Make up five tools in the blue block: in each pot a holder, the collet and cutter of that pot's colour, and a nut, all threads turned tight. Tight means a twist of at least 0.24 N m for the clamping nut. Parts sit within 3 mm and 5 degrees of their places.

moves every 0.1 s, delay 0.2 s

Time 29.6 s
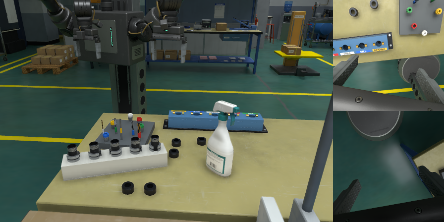C523 R409565566500600500591500459110e350478581 L504556506500600500409500541110e536474559

hold
R500498500 L500498500
R500493500e500493500 L500493500e500493500
R500486500e500486500 L500486500e500486500
R500479500e500479500 L500479501e500479500
R500475501e500476501 L500474501e499476501
R500471501e499474502 L500471501e498474502
R499473500e499475502 L499473500e499475501
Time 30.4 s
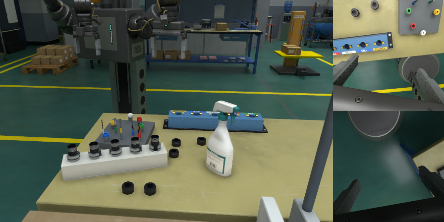C523 R409558566500600500591500459110e350470581 L504549506500600500409500541110e536466560

R499477500e500477500 L499477500e500478500
R500479500e500478500 L500478500e500478499
R500478500e500478500 L500478500e500478500
R500478500e500478500 L500478500e500478500
R500478501e500478500 L500478500e500478500
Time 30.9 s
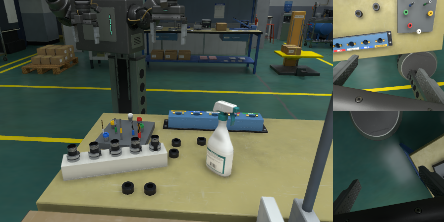C523 R409546566500600500591500459110e350458581 L504537506500600500409500541110e535454560

R500479501e500479499 L500479500e501479499
R500478500e500478500 L500478500e500478500
R500479500e500479500 L500479500e500479500
R500480500e500479500 L500479500e500479500
R500481501e500480498 L500481500e501480499
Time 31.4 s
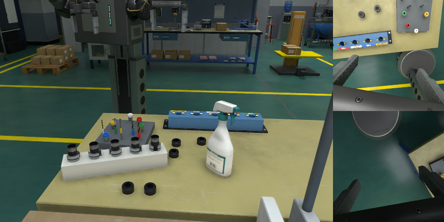C523 R409534566500600500591500459110e350447581 L504526506500600500409500541110e535443560

R500485500e500483496 L499486501e502482497
R500492500e500490497 L500492501
L500497500
hold
hold
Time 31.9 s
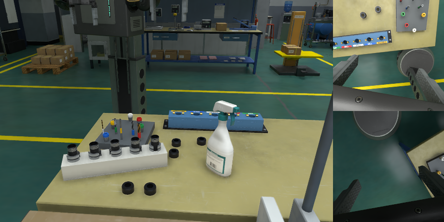C523 R409528566500600500591500459110e350441580 L504519506500600500409500541110e536436559

hold
hold
B500500501
B499500505
B497500512
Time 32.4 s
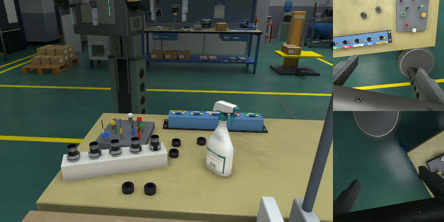C523 R409528566500600500591500459110e350441580 L504519506500600500409500541110e536436559

B496500521
B494500530
L502500502 B493500538
B491500546
B490499552
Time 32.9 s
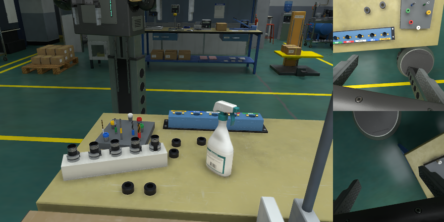C523 R415528567500600500594500465110e356441577 L514519513500600500406500535110e543436571

L501499501 B488499558
B487499564
R501499501 B486499569
B485499574
B484499577
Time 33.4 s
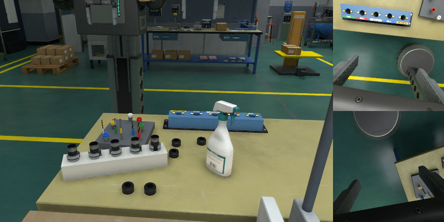C523 R433528572500600500599500485110e374441569 L541519539500600500401500515110e558436604

B483499581
B483499583
R499500501 L499499501 B483499587
B483498587
B482498588
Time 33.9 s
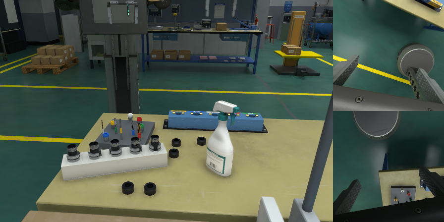C523 R456527585500600500599500514110e401441565 L569519585500600500401500486110e567436652

B482498586
L499499501 B483498584
B484498583
B484498580
B484499576
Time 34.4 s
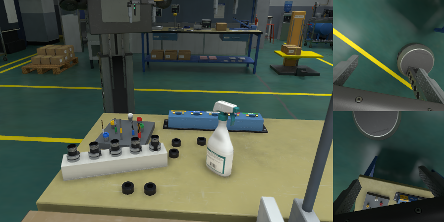C523 R475527606500600500590500544110e429441570 L582519641500600500410500456110e559436704

B486499570
B487499566
B488499562
B489499555
B490499548
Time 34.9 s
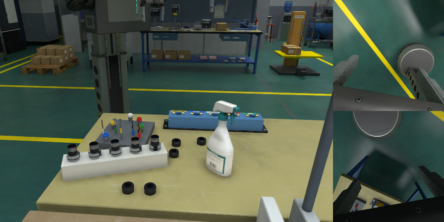C523 R485527627500600500575500566110e449441580 L580519689500600500425500434110e542437743

L500500498 B492499541
R499500498 B494499532
B495499525
L500500497 B496499517
B498499509
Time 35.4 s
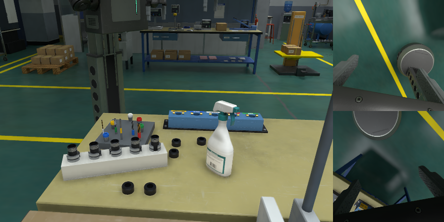C523 R488527640500600500564500577110e459441587 L572519716500600500436500423110e529437761

B503499505
B511500506
L501500498 B522500512
B534500520
B545501527
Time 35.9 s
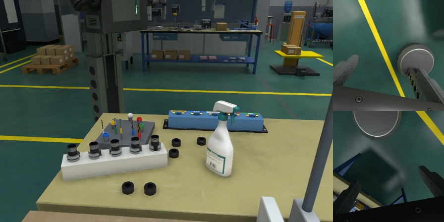C523 R490527641500600500562500578110e464441586 L572518719500600500438500422110e530436761

B553501532
L502501500 B560502534
L501500501 B565502536
B568503538
R501500500 B569503537
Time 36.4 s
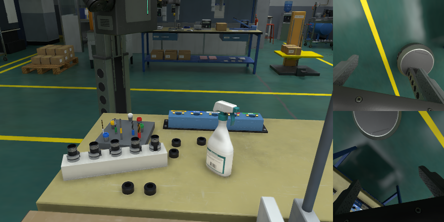C523 R515527632500600500555500584110e495441574 L589518717500600500445500416110e543436755

B569503537
B567503534
B562503531
B556502527
B548502523
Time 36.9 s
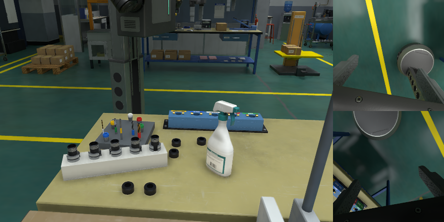C523 R549528624500600500544500590110e536441565 L612519718500600500456500410110e560436750

B537502518
R497499500 L497499500 B528501513
L497499500 B516501505
B506501499
B505501489
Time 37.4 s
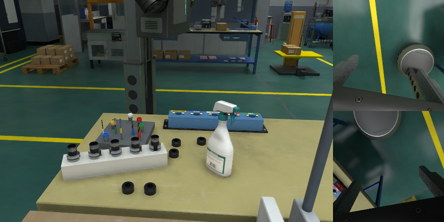C523 R569528621500600500537500593110e558441561 L626519719500600500463500407110e571436748

B510501474
B516500459
L505501496 B522500445
L505501495 B526499434
R501500497 L502500496 B530499426
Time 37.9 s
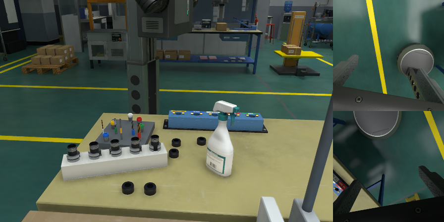C523 R572527614500600500544500590110e555441553 L635518707500600500456500410110e587436737

R498500498 B530498422
L498498499 B531498421
B530498421
B529498428
B525499435
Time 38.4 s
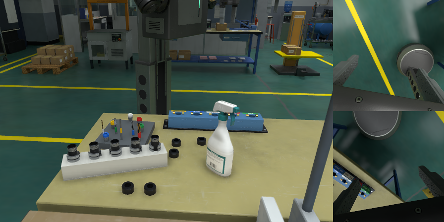C523 R577528585500600500566500575110e545441531 L663518659500600500434500425110e624436701

B520499449
B514499463
L497498505 B509500478
hold
R500499503 L500500504
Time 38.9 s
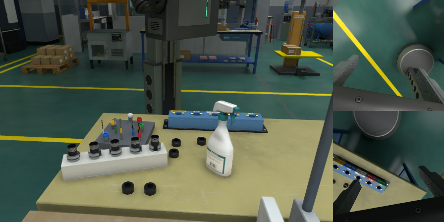C523 R576528565500600500579500562110e536441519 L674519621500600500421500438110e642436673

hold
hold
hold
hold
hold
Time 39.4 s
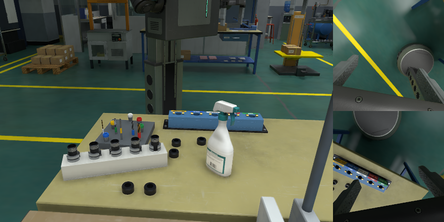C523 R576527565500600500579500561110e536441520 L675519621500600500421500439110e642436674

hold
R496503494500507500500
R490507485500516500460
R481514472500526500460
R475519461500531500460
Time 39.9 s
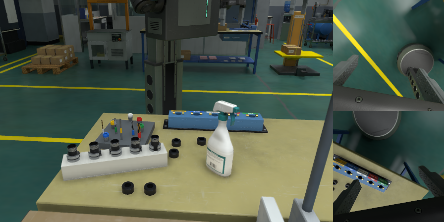C523 R575528564500600500583500556110e535442517 L675519621500600500421500439110e642436674

R471523455500534500460
R470523454500535500460
R469523454500536500466
R470523454500536500500e465518463
R470523454500535500500
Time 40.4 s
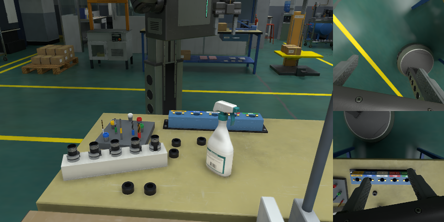C523 R562538544500600500600500504056e523451496 L674518621500600500421500439110e642436674

R470523454500534500500
R469523454499535501500
R469523453499535501500e458515477
R470523454500535500500e455510482
R471522455500535500500e454512483
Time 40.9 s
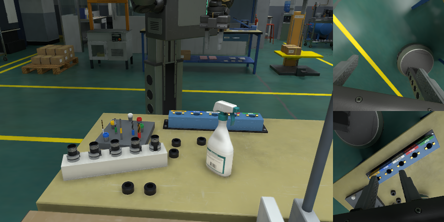C523 R547550521500600500584500445040e502461481 L674518621500600500421500439110e642436674

R470523454499535500500e456519484
R470523454499534500500e455523485
R470523453499535500500e455523488
R470523454500535500500e456523491
R470523454500535500500e460522495
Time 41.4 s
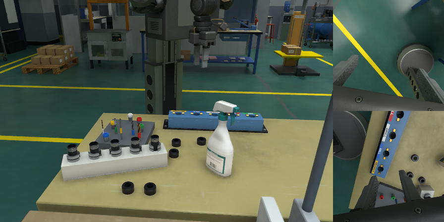C523 R532562497500600500537500407040e479470473 L674518621500600500421500439110e642436674

R470523454499535500500
R470523454499535500500
R471523454499535500500
R471523454500535500500
R470523454499535500500
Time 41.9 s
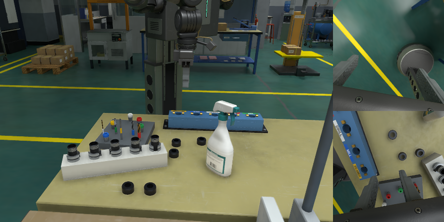C523 R517574474500600500476500403040e460481471 L674518621500600500421500439110e642436674

R471522454499534500500
R471523454499535500500
R472522456500535500500
R475522459499535500500
R480521467499535500500
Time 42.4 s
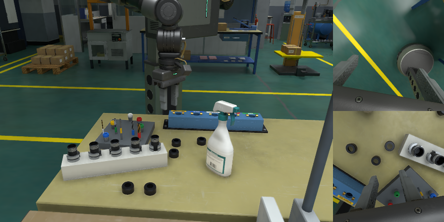C523 R502586451500600500424500434040e451491472 L674518621500600500421500439110e642436674

R486519476499533500500
R493515486499525500500
R497511493499516500500
R499506498
R500502499500502500500
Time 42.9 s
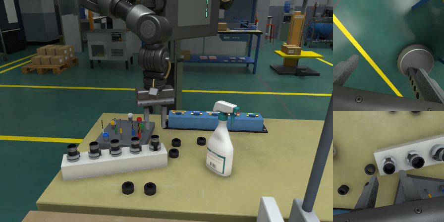C523 R494595438500600500402500482040e451498471 L674518621500600500421500439110e642436674

hold
hold
hold
R501505501
R501511501
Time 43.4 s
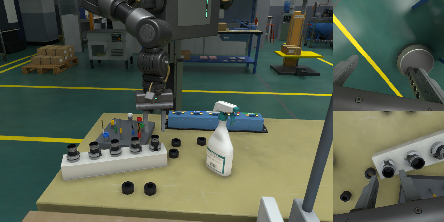C523 R494596437500600500401500486040e452498471 L674518621500600500421500439110e642436674

R501520501
R500524500
R500522500
R500514500
R500507500
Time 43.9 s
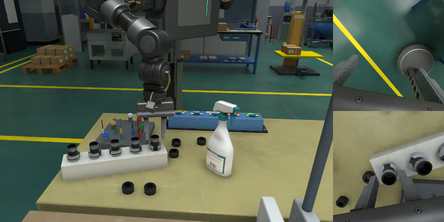C523 R494605438500600500401500485040e454503471 L674518621500600500421500439110e642436674

hold
hold
R500499500500500500476
hold
hold
hold
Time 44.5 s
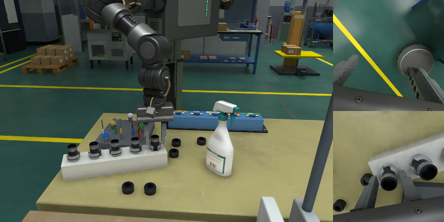C523 R494607438500600500401500485031e454504471 L674518621500600500421500439110e642436674

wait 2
R500490500
R500478500e495485501
R501463500e492477501
R503453502
R513453509499496500500
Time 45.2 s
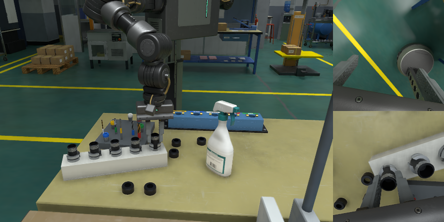C523 R494602437500600500401500485027e453500471 L674519621500600500421500439110e642437674

R525461517500492500500
R537475524500487500500
R545485528500484500500
R549491531500482500500e532491495
R549492532500482500500e535493495
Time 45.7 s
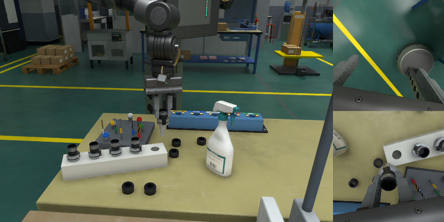C523 R505584445500600500404500473027e457492470 L674518621500600500421500439110e642436674

R548492532500482500500e537494496
R548493531500483499500e541493498
R548497532501482500500
R548498531500482500500
R548499532500482500500
